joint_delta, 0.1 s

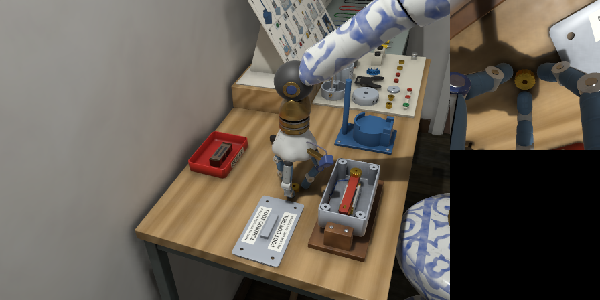R joints -9 15 1 114 0 51 -20, 451 66 15, 0 0 -100, 87 50 0, 30, tips 0 -23 147, 20 12 147, -20 11 146. Torso joints 415. Base. Camera 235 748 638, 39 -71 -59, -90 -42 -10

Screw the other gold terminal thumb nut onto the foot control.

R500500500501500498500497t500503500i498498500m502499500 B500500500
